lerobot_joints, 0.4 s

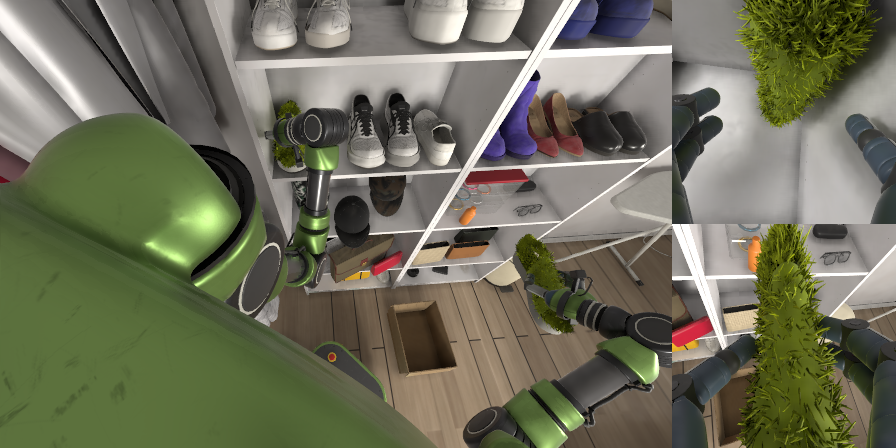R joints 17 14 103 53 -109 34, 638 -233 1172, 73 30 -61, 55 -78 28, 44, tips 0 -29 145, 12 30 146, -12 34 146. L joints 21 18 135 114 108 92, 455 530 1369, 49 64 -59, -79 62 0, 96, tips 0 57 146, 12 -55 147, -12 -55 147. Torso joints 816. Camera 87 45 1808, 41 36 -84, 65 -76 0
{"right_j1.pos": 17.3, "right_j2.pos": 14.3, "right_j3.pos": 103.3, "right_j4.pos": 53.4, "right_j5.pos": -108.5, "right_j6.pos": 34.0, "right_grip.pos": 35, "right_thumb_x.pos": 0.0, "right_thumb_y.pos": -28.8, "right_thumb_z.pos": 144.7, "right_index_x.pos": 11.5, "right_index_y.pos": 30.2, "right_index_z.pos": 145.7, "right_middle_x.pos": -11.5, "right_middle_y.pos": 34.4, "right_middle_z.pos": 145.6, "left_j1.pos": 21.4, "left_j2.pos": 18.0, "left_j3.pos": 135.2, "left_j4.pos": 113.9, "left_j5.pos": 108.1, "left_j6.pos": 92.2, "left_grip.pos": 76, "left_thumb_x.pos": 0.0, "left_thumb_y.pos": 57.1, "left_thumb_z.pos": 145.7, "left_index_x.pos": 11.5, "left_index_y.pos": -55.5, "left_index_z.pos": 146.8, "left_middle_x.pos": -11.5, "left_middle_y.pos": -55.5, "left_middle_z.pos": 146.8, "t1.pos": 815.9}

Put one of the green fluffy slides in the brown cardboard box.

{"right_j1.pos": 17.3, "right_j2.pos": 14.3, "right_j3.pos": 103.4, "right_j4.pos": 53.4, "right_j5.pos": -108.5, "right_j6.pos": 34.1, "right_grip.pos": 23, "right_thumb_x.pos": 0.0, "right_thumb_y.pos": -5.3, "right_thumb_z.pos": 136.8, "right_index_x.pos": 11.5, "right_index_y.pos": 9.2, "right_index_z.pos": 139.9, "right_middle_x.pos": -11.5, "right_middle_y.pos": 18.7, "right_middle_z.pos": 142.2, "left_j1.pos": 27.4, "left_j2.pos": 23.8, "left_j3.pos": 123.8, "left_j4.pos": 120.5, "left_j5.pos": 107.1, "left_j6.pos": 92.5, "left_grip.pos": 76, "left_thumb_x.pos": 0.0, "left_thumb_y.pos": 57.6, "left_thumb_z.pos": 145.9, "left_index_x.pos": 11.5, "left_index_y.pos": -55.8, "left_index_z.pos": 146.8, "left_middle_x.pos": -11.5, "left_middle_y.pos": -55.8, "left_middle_z.pos": 146.8, "t1.pos": 815.9}
